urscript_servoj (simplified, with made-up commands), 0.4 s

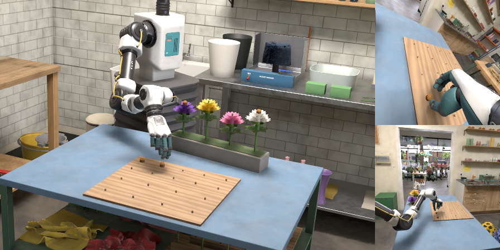R joints 28 30 85 17 -75 17, 565 -464 958, 4 -1 -100, 93 -35 4, 28, tips 15 25 124, 24 68 125, 7 69 125, -10 40 66, -21 39 60. Torso joints 391. Base. Camera 1973 -1709 1702, -68 66 -32, 68 73 6
servoj([0.4937, 0.5258, 1.4877, 0.3000, -1.3147, 0.2983])
rq_move(180)
set_thumb([0.015, 0.025, 0.124])
set_index([0.024, 0.068, 0.125])
set_middle([0.007, 0.069, 0.125])
set_ring([-0.010, 0.040, 0.066])
set_little([-0.021, 0.039, 0.060])
set_torso([0.391])
set_base([0.000, 0.000, 0.0000])

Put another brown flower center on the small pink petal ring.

servoj([0.4784, 0.5142, 1.4609, 0.2905, -1.2746, 0.2942])
set_middle([0.006, 0.069, 0.125])
